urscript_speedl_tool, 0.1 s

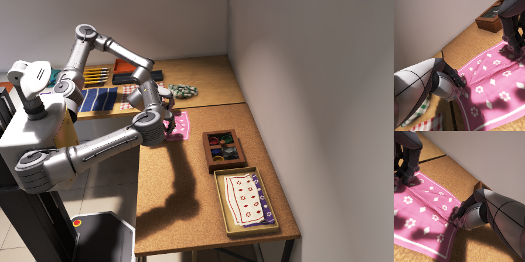R -185 977 1233, 1 100 0, 99 -1 11, 0, tips 18 46 134, 25 57 135, 7 56 135, -11 55 131. L -200 978 1407, 2 100 1, -99 2 -10, 0, tips 18 -46 133, 25 -60 135, 6 -58 134, -11 -54 131. Base. Camera 1805, -2 63 78, 100 4 0

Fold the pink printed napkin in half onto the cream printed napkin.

speedl(in_tool([0.000, 0.000, 0.000, 0.00, 0.00, 0.00]), a=5) # right
rq_move(235) # right
set_thumb([-0.018, -0.129, 0.007]) # right
set_index([0.017, 0.111, 0.005]) # right
set_middle([0.000, 0.115, 0.005]) # right
set_ring([0.000, 0.090, 0.010]) # right
speedl(in_tool([0.000, 0.000, -0.011, 0.00, 0.00, 0.00]), a=5) # left
rq_move(255) # left
set_thumb([0.000, 0.000, 0.000]) # left
set_index([0.000, 0.000, 0.000]) # left
set_middle([0.000, 0.000, 0.000]) # left
set_ring([0.000, 0.000, 0.000]) # left
set_base([0.000, 0.000, 0.00])
